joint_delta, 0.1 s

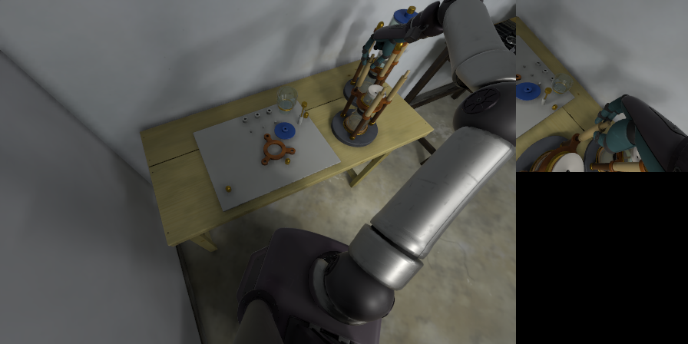R joints 17 56 34 42 7 67 -64, 736 59 280, 2 4 -100, 49 87 5, 11, tips 15 35 124, 24 61 125, 6 61 125, -10 43 56, -22 41 51. Torso joints 604. Camera 2 176 750, 42 16 -89, 36 -93 0

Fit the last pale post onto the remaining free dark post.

R504503503502504500498489t501516495i498491497m500492497r500500500l500500500
